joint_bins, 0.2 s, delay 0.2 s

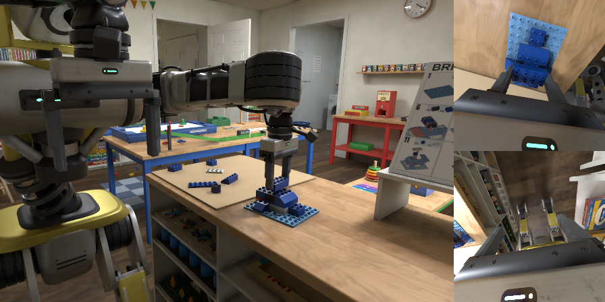R joints 109 11 -78 112 -67 97 -76, 278 20 1049, 0 0 -100, 0 -100 0, 110. L joints 97 4 98 128 -90 -79 54, 171 487 881, 0 0 -100, 10 -99 0, 62. Torso joints 360. Base. Camera 676 -103 1144, -75 61 -23, 63 78 1

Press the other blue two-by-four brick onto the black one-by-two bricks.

128 128 128 128 128 128 128 255 126 129 131 128 131 130 127 122 128 128 128 128
